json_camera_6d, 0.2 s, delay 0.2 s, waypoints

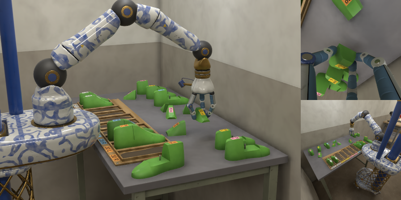R 206 55 1656, 4 96 27, 87 -17 46, 30, tips 0 -40 147, 10 10 148, -10 11 148. Base. Camera 1456, -2 -96 -27
{"arm": {"position": [0.206, 0.055, 1.656], "rotation": [-0.487, -0.219, 0.846, 0.873, -0.170, 0.458], "gripper": 0.030, "thumb": [0.000, -0.040, 0.147], "index": [0.010, 0.010, 0.148], "middle": [-0.010, 0.011, 0.148]}, "base": [0.000, 0.000, 0.000]}

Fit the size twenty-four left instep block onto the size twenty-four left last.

{"arm": {"position": [0.252, 0.065, 1.618], "rotation": [-0.922, -0.079, 0.379, 0.385, -0.293, 0.875], "gripper": 0.016, "thumb": [0.000, -0.021, 0.142], "index": [0.005, -0.002, 0.143], "middle": [-0.005, -0.002, 0.143]}, "base": [0.000, -0.001, -0.001]}
